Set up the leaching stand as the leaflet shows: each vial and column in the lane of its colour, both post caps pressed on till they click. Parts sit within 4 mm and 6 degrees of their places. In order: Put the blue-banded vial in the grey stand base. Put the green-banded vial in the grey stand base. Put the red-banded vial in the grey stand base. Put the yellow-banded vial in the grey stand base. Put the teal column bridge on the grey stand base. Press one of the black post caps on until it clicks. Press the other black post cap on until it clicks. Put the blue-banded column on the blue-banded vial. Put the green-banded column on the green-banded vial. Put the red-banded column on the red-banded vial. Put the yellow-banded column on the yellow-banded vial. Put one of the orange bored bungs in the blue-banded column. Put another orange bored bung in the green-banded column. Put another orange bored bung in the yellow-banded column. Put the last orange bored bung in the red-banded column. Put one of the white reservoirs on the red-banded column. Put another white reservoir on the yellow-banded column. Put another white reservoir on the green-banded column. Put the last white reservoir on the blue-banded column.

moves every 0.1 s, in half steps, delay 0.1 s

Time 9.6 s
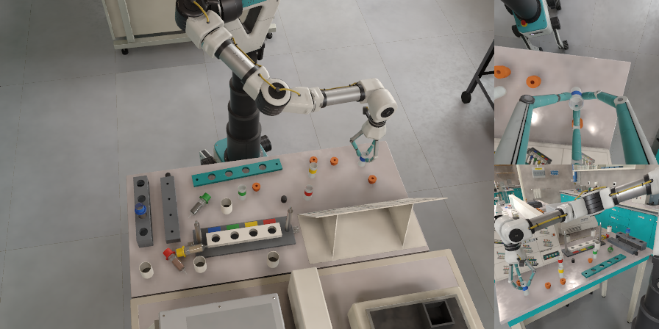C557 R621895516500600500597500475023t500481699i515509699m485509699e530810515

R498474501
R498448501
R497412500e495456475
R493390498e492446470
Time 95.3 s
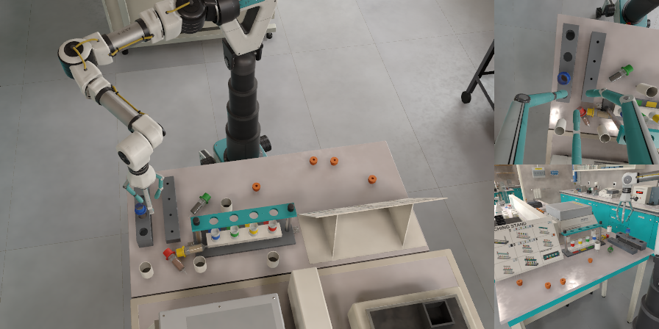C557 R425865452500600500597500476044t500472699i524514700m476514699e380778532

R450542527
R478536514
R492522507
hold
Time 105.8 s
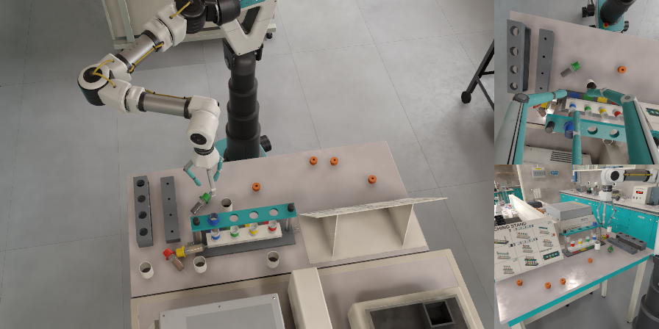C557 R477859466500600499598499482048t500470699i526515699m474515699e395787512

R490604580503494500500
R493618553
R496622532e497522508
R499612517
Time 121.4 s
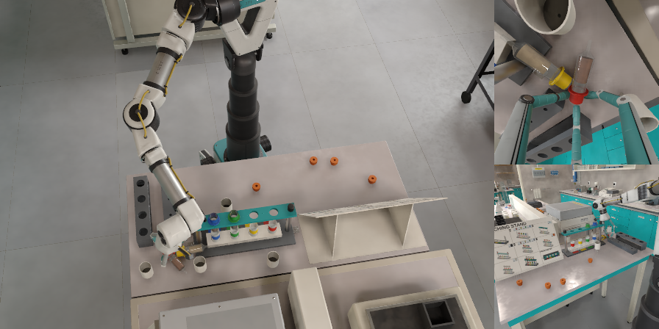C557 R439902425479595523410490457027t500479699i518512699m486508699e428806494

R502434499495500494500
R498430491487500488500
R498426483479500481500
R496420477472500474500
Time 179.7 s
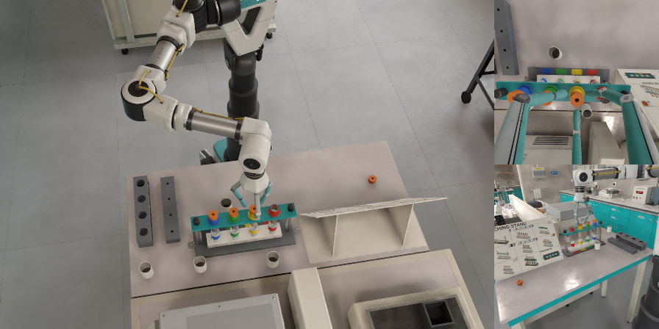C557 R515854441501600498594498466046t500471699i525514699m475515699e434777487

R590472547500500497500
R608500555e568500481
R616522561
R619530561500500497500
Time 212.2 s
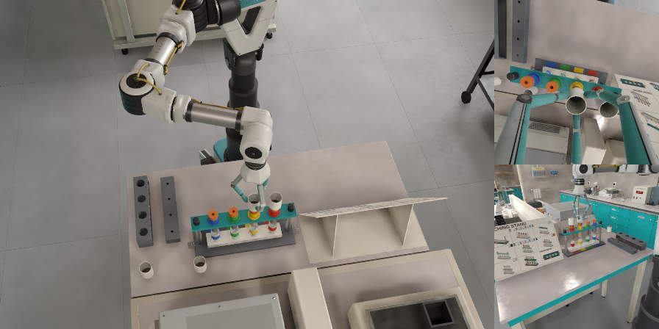C557 R514847440500600496599499483034t500477698i519511699m479512699e433772487

R501512504
hold
hold
hold
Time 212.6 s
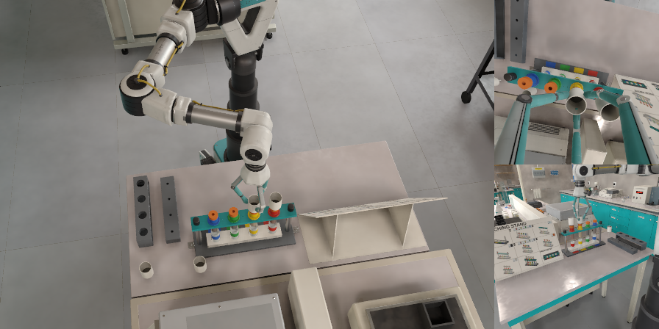C557 R514849440500600496599499483034t500477698i519511699m479512699e433773487

Rt500507499i490494497m510494497
Rt500502500i498499500m502499500
Rt500499500i501500500m499500500
Rt500499500i501501500m499501500
Rt500498500i502501500m499501500
Rt500498500i502501500m498501500
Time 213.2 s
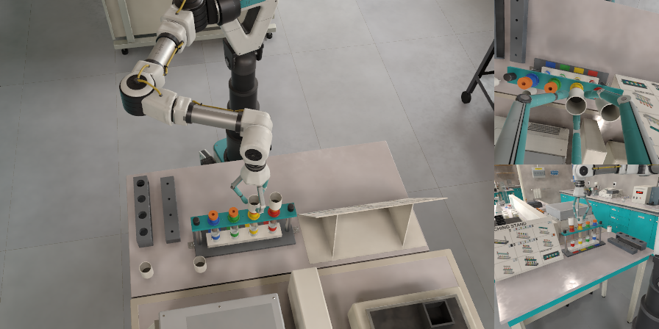C557 R514849440500600496599499483039t500474699i521512700m477514699e433773487

Rt500493500i507504500m494503500
Ri507504500m495503500
hold
hold
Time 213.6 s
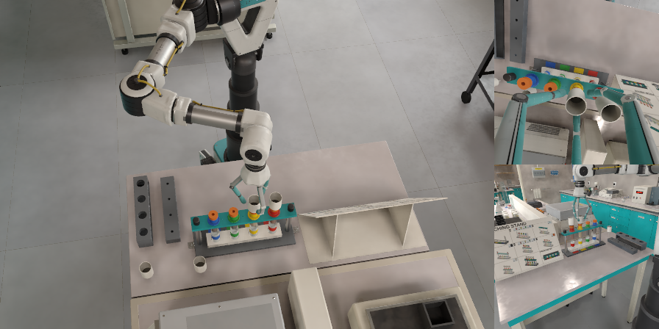C557 R514849440500600496599499483053t500467699i529517700m471517700e433773487

Rt500499501
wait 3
R500472503
R498444501t500499500i501501500m499500500
R489412494e494460505
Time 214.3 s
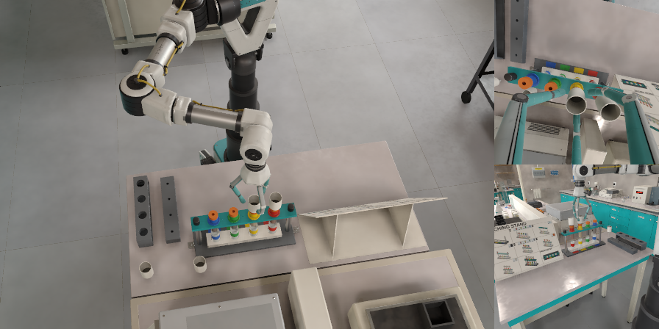C557 R514846440501600496599499483054t500466700i529517700m471517700e433772487

R472400482501502502500
R441430461501504502500
R414476442503506500500
R395518427503506500500
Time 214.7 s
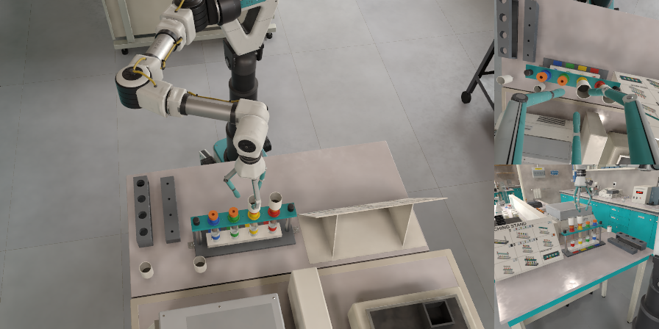C557 R506834435500600497598499482055t500466700i529518700m471517700e430767489

R388540422503506500500
R388548422501506502500e475522508
R391554425501506502500e481520508
R396564428501506502500
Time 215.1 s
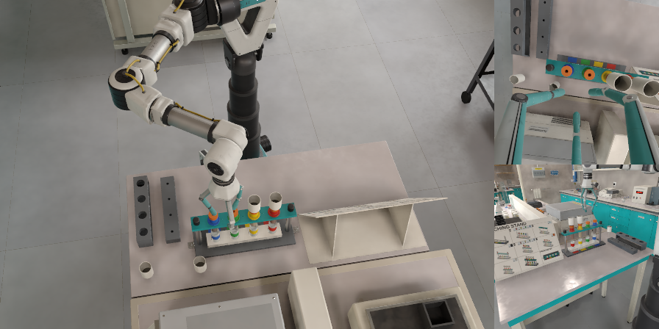C557 R488842421500600499598500478055t500466700i529518700m471517700e425770490

R404578435501506502500
R419598446
R437614457498504501500
R458628473e515550495
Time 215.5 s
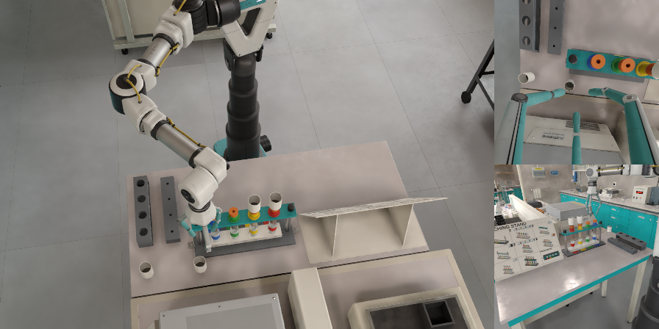C557 R473858411500600501597500475055t500466700i529518700m471517700e426777490

R474632485
R488620495
R494600500
R500564503
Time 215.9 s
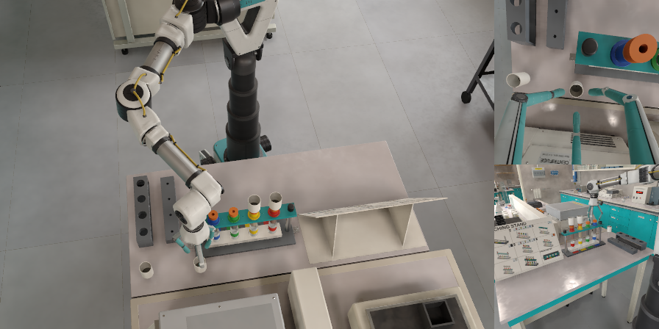C557 R470878408500600500597500475055t500466700i529518700m471517700e429785489

R501532504
hold
hold
hold
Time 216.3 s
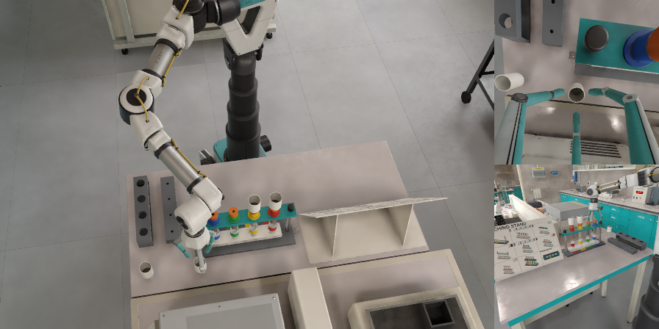C557 R470883408500600500597500475055t500466700i529518700m471517700e429787489

R501474504
R501458504
R501476504
R500512506
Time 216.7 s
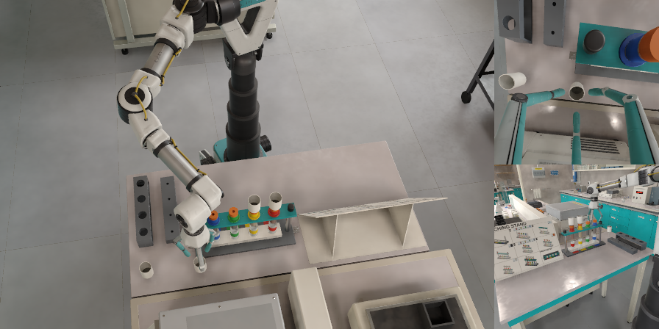C557 R470879408500600499597500475055t500466700i529518700m471517700e428785489

R500528506
hold
hold
R501498504
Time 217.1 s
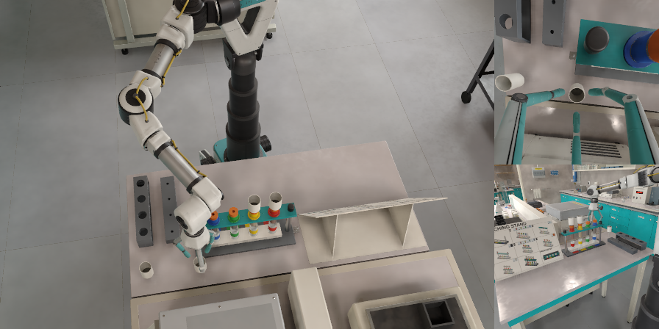C557 R470883409500600500597500475055t500466700i529518700m471517700e429787489

hold
hold
R503514503
R503530503
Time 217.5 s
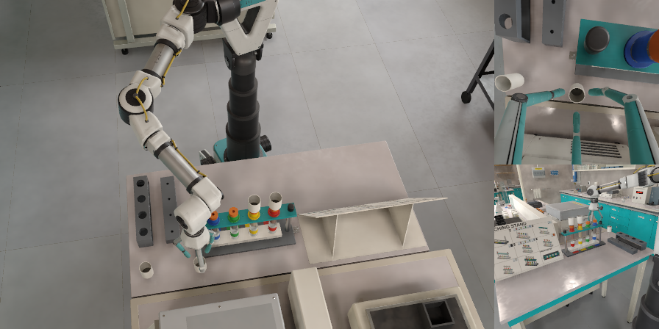C557 R470883409500600500597500475055t500466700i529518700m471517700e429787489

R503542503e523518490
R501544502
R501542502500500500500
R501536504
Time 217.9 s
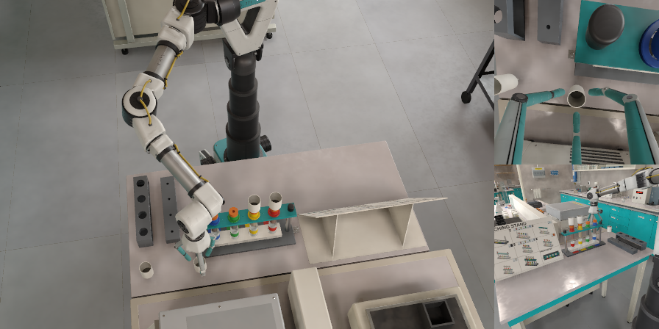C557 R470891408500600500597500475055t500466700i529518700m471517700e431790489

R501524504
hold
hold
R501498504t500504500i498498500m503499500
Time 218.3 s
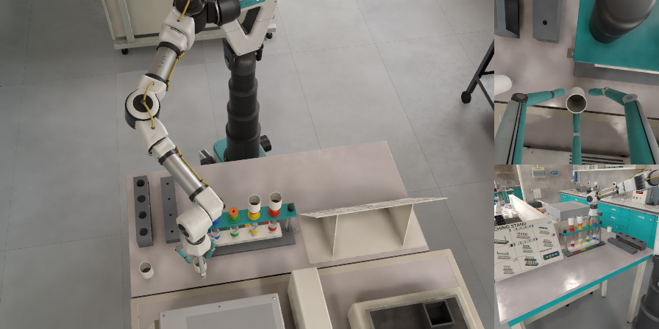C557 R470894409500600500597500475055t500466700i529518700m471517700e432792489

Rt500506500i496497500m504498500
Rt500506500i496497500m504498500
Rt500506500i495497500m504497500
Rt500506500i495497500m504497500
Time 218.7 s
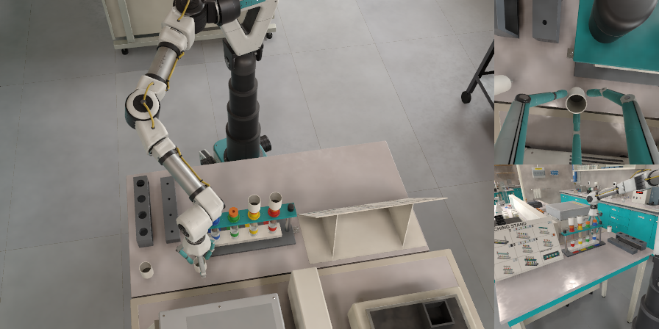C557 R470894409500600500597500475044t500473700i525514700m475514699e432792489

Rt500506500i495498500m504498500
Rt500506500i495498500m504498500
Rt500503499i497498499m503499499
Rt500507497i491494497m509494497
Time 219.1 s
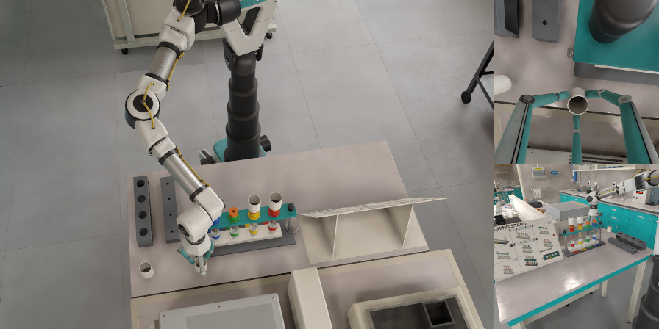C557 R470894409500600500597500475037t500478700i522513700m477513700e432792489

Rt500511496i485490495m515491495
Rt500513496i483490494m517490494
Rt500512497
Rm516491495
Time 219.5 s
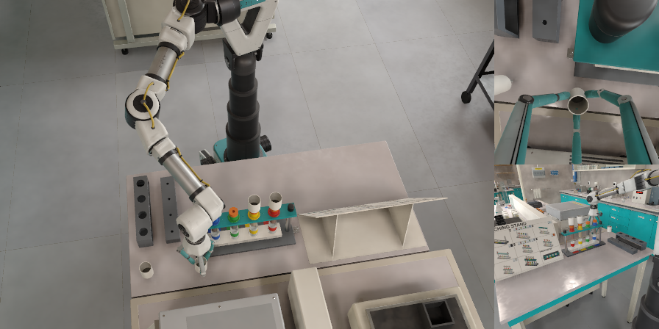C557 R470894409500600500597500475034t500479699i521512699m478512699e432792489

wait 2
R500472503
R500446503
R500410503
R502386506
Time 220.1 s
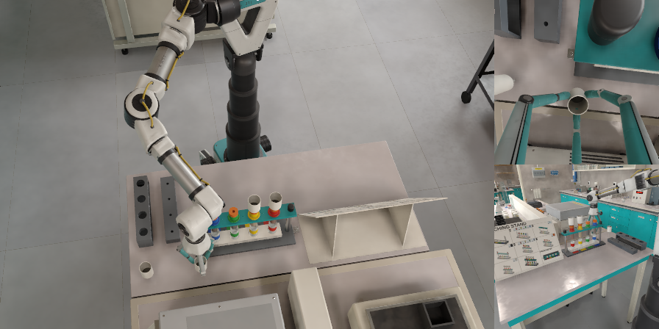C557 R470890408500600500597500475034t500479699i521512699m478512699e430789489

R506368510e479448503
R513362518e477446507
R526364530500500497500e474444509
R538370544
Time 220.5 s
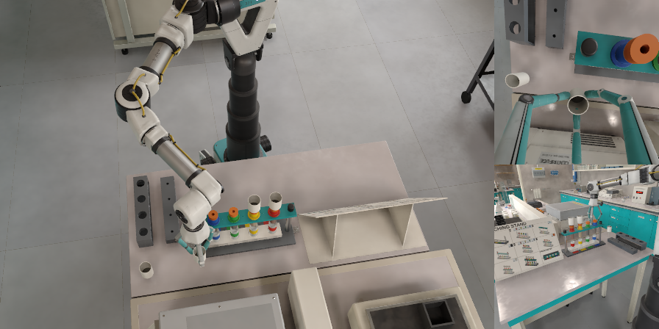C557 R471869410500600499597500475034t500479699i521512699m478512699e425780490

R551382559500500497500
R563394570500500497500
R572408581500500497500t500511497i483492494
R578418588502500496500
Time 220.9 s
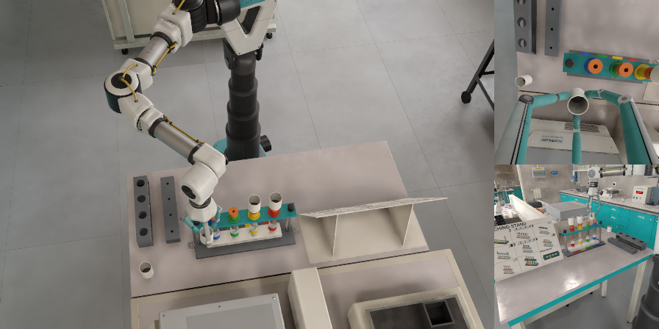C557 R480850419502600499597498475034t500479699i521512699m478512699e420774493

R581424591500500494500e488474508
R580436590e494476505
R564468572e495488504
R544504552e498504501
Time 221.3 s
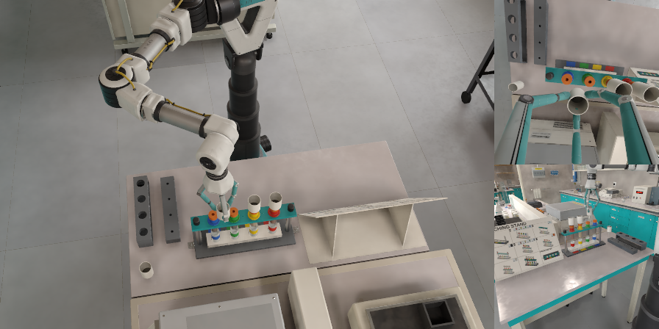C557 R493839433504600498597495475034t500479699i521513699m478512699e419770493

R525518529502500499500e500506500
hold
R504504507
hold
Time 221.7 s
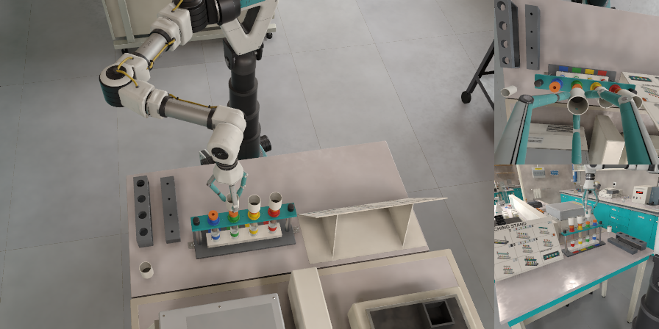C557 R497841437505600499597495475034t500479699i521513699m478512699e419770493

hold
hold
R503500503
R504502505
R504506505
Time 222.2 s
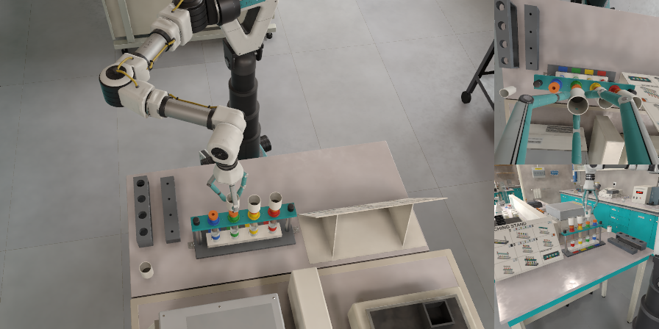C557 R497841438505600499597495475034t500479699i521513699m478512699e419770493

R502510506
R502512506m517492495
R502512506
R501512504
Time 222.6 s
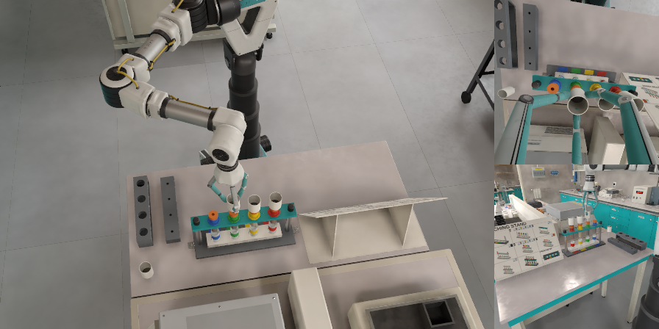C557 R497843438505600499597495475034t500479699i521513699m478513699e419771493

R501512504
R500512503
R501496504
hold
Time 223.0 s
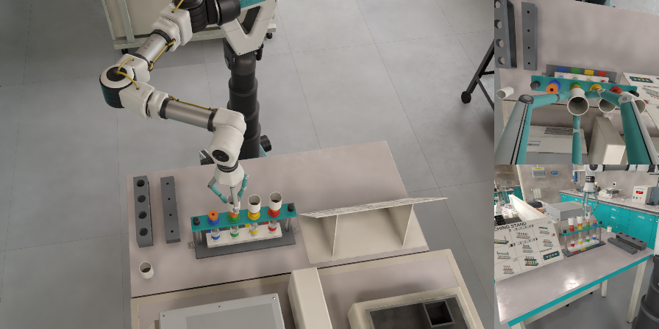C557 R497844438505600499597495475034t500479699i521513699m478513699e419772493

hold
hold
hold
hold
R501494502
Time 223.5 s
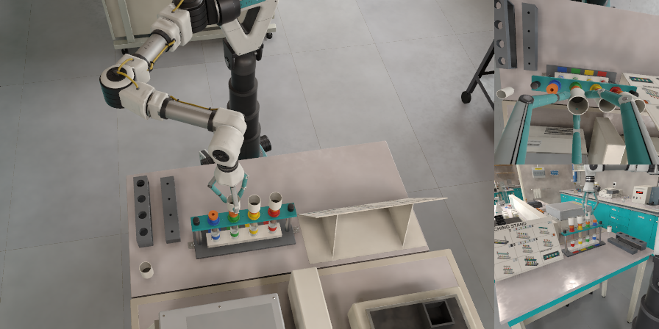C557 R497844438505600499597495475034t500479699i521513699m478513699e419772493

R501490502
hold
R501492504
hold
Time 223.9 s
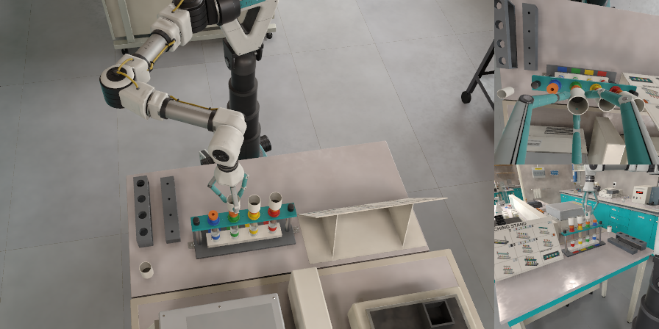C557 R497843438505600499597495475034t500479699i521513699m478513699e419771493

hold
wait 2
R501500504498500501500
R501502504
R501506504
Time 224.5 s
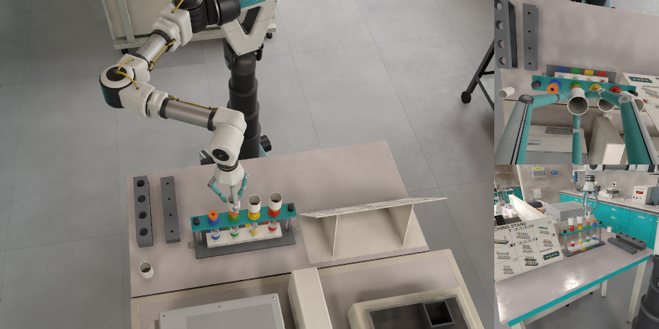C557 R497843438505600499597495475034t500479699i521513699m478513699e419771493

R501508502498500501500
R501510502
R500512503
R500496503
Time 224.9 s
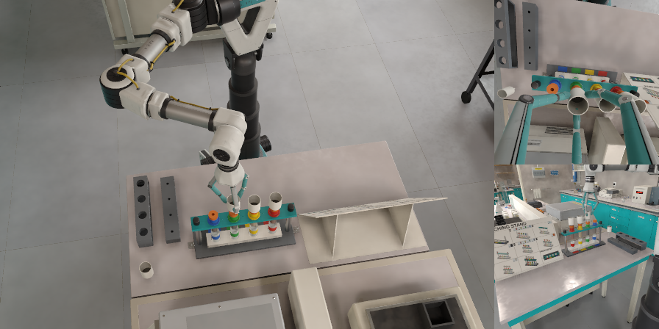C557 R497844438504600498597495475034t500479699i521513699m478513699e419772493

R500496503
hold
hold
hold
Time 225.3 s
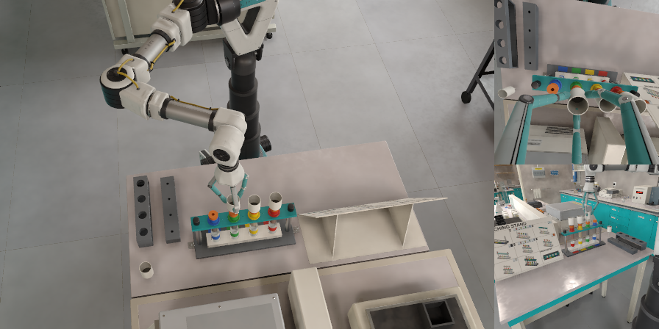C557 R497844438504600498597496475034t500479699i521513699m478513699e419772493

hold
R501494504
R501490504
hold
Rt500510498i483492496m518493495
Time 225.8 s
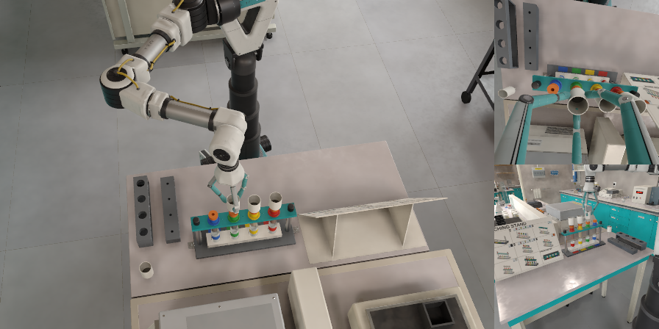C557 R497844438504600498597496475034t500479699i521513699m478513699e419772493

hold
hold
Ri482492494m517491494
hold
